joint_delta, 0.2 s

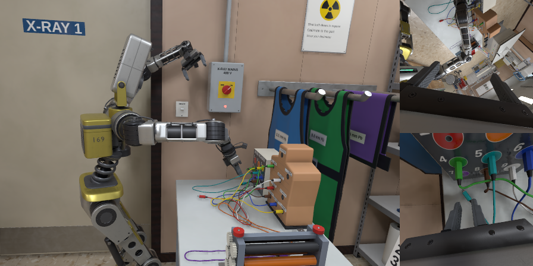R joints 94 32 -113 85 -115 62 -100, 593 -192 885, 47 -13 -87, -27 -96 0, 22. L joints 143 20 -118 48 0 94 -111, 438 46 1391, -10 -78 -62, 51 -58 64, 110. Torso joints 399. Base. Camera -197 -1172 1385, 47 85 -23, 88 -48 4

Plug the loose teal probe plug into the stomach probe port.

R475489497455495471483500 L500501500501500500500500 B500500500
